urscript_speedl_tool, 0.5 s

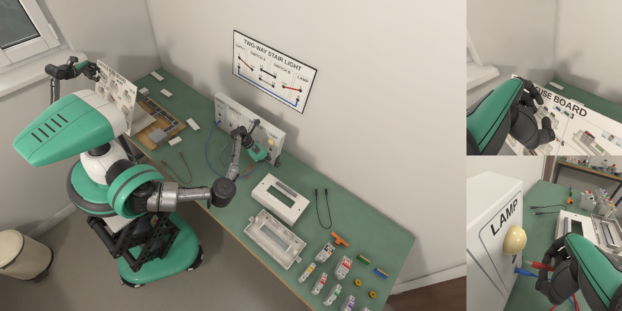R 184 1039 761, 31 91 28, 67 0 -74, 1, tips 18 34 106, 19 55 109, 6 45 62, -10 43 56, -22 42 51. L -676 801 1100, 57 78 25, 21 16 -96, 13, tips 17 -27 106, 17 -67 107, 7 -43 74, -10 -40 66, -22 -39 60. Base. Camera 1146, 2 80 59, 100 -2 0

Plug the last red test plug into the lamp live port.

speedl(in_tool([0.028, -0.002, 0.016, 0.00, 0.00, -0.01]), a=5) # right
rq_move(255) # right
set_thumb([0.000, 0.000, 0.000]) # right
set_index([0.000, 0.000, 0.000]) # right
set_middle([0.000, 0.000, 0.000]) # right
set_ring([0.000, 0.000, 0.000]) # right
set_little([0.000, 0.000, 0.000]) # right
speedl(in_tool([0.000, 0.000, 0.000, 0.00, 0.00, 0.00]), a=5) # left
rq_move(220) # left
set_thumb([0.000, 0.000, 0.000]) # left
set_index([0.000, 0.000, 0.000]) # left
set_middle([0.000, 0.000, 0.000]) # left
set_ring([0.000, 0.000, 0.000]) # left
set_little([0.000, 0.000, 0.000]) # left
set_base([0.000, 0.000, 0.000])
